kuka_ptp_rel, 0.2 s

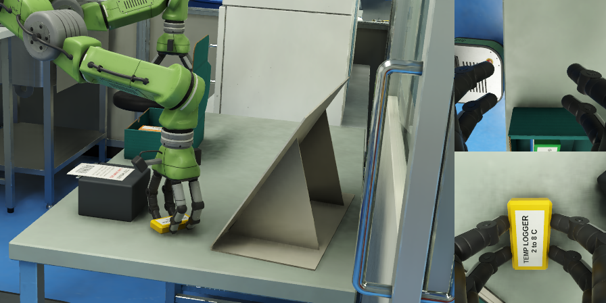R joints 19 38 17 31 148 103 -11, 611 -381 817, -1 0 -100, -76 64 1, 35, tips 18 -26 146, 18 26 146, -18 25 146, -18 -26 146. L joints 28 -37 83 62 127 138 -77, 387 359 919, 0 0 -100, 100 6 0, 71, tips 18 43 146, 18 -43 147, -18 -43 147, -18 43 147. Torso joints 749. Base. Camera 954 -1628 1342, -19 94 -29, 98 21 6

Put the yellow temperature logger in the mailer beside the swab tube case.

R: PTP_REL {A1 -0.01, A2 -3.66, A3 7.13, A4 2.52, A5 -4.09, A6 8.36, A7 -4.08}
R: GRIP(20.6)
R: SET_middle({middle_x 0.0, middle_y 1.0, middle_z 0.0})
L: PTP_REL {A1 0.04, A2 -0.07, A3 0.03, A4 0.06, A5 0.01, A6 0.01, A7 -0.04}
L: GRIP(71.1)
